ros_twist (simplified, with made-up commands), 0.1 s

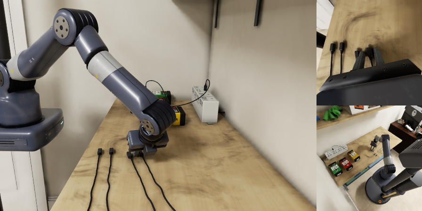R 520 -164 856, -22 63 -74, 95 32 0, 29. Base. Camera 560 -882 1223, 2 96 -28, 100 -1 2

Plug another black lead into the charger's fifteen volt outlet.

twist: {linear: {x: -0.005, y: -0.005, z: -0.004}, angular: {x: 0.00, y: 0.00, z: 0.00}}
gripper: {position: 0.029}
cmd_vel: {linear: {x: 0.000, y: 0.000}, angular: {z: 0.00}}
